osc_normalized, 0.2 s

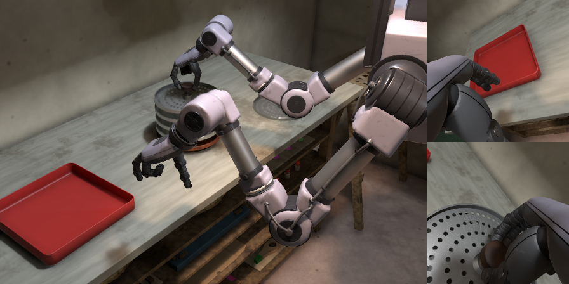R 664 -179 196, 0 -1 -100, 100 9 0, 34, tips 15 21 124, 23 70 125, 5 70 125, -12 41 58, -27 38 54. L 511 314 200, 0 0 -100, -100 0 0, 96, tips 15 12 123, 26 -105 124, 5 -106 125, -11 -40 66, -27 -38 60. Base. Camera 78 1135 866, 30 -80 -52, -94 -35 -1

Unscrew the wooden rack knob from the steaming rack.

[-0.002, 0.002, 0.000, 0.008, -0.004, 0.680, 0.60, 0.000, 0.000, 0.000, 0.000, 0.000, 0.000, 0.000, 0.000, 0.000, 0.000, 0.000, 0.000, 0.000, 0.000, 0.000, 0.000, 0.000, 0.000, 0.000, 0.000, 0.000, -1.00, 0.000, 0.000, 0.000, 0.000, 0.000, 0.000, 0.000, 0.000, 0.000, 0.000, 0.000, 0.000, 0.000, 0.000, 0.000, 0.000, 0.000, 0.000]
